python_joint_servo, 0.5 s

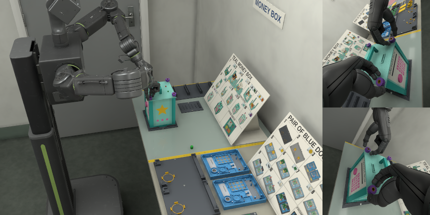R joints 118 46 -126 131 71 -35 40, 414 -72 190, -1 0 -100, 58 81 -1, 24, tips 12 21 105, 20 58 105, 6 58 105, -9 34 55, -18 33 49. L joints 110 46 -116 134 60 -49 58, 414 67 190, 0 1 -100, -74 67 1, 25, tips 13 -21 105, 20 -59 105, 5 -58 105, -8 -34 54, -18 -32 49. Torso joints 731. Base. Camera 198 -1426 1092, 16 80 -58, 98 -21 -2
right.servo_j([2.056, 0.800, -2.191, 2.285, 1.238, -0.609, 0.693])
right.gripper.move(0.024)
right.move_thumb(0.012, 0.021, 0.105)
right.move_index(0.020, 0.058, 0.105)
right.move_middle(0.006, 0.058, 0.105)
right.move_ring(-0.009, 0.034, 0.055)
right.move_little(-0.018, 0.033, 0.049)
left.servo_j([1.912, 0.811, -2.019, 2.338, 1.044, -0.848, 1.018])
left.gripper.move(0.025)
left.move_thumb(0.013, -0.021, 0.105)
left.move_index(0.020, -0.059, 0.105)
left.move_middle(0.005, -0.058, 0.105)
left.move_ring(-0.008, -0.034, 0.054)
left.move_little(-0.018, -0.032, 0.049)
torso.move(0.731)
base.move(0.000, 0.000, 0.000)

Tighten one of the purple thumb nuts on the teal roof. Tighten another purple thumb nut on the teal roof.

right.servo_j([1.993, 0.797, -2.127, 2.334, 1.041, -0.765, 1.026])
right.gripper.move(0.014)
right.move_thumb(0.012, 0.023, 0.105)
right.move_index(0.020, 0.051, 0.105)
right.move_middle(0.006, 0.051, 0.106)
left.servo_j([1.928, 0.830, -2.058, 2.289, 1.185, -0.709, 0.715])
left.gripper.move(0.014)
left.move_thumb(0.013, -0.024, 0.104)
left.move_index(0.020, -0.051, 0.105)
left.move_middle(0.005, -0.051, 0.105)
left.move_ring(-0.008, -0.034, 0.055)
left.move_little(-0.018, -0.033, 0.050)
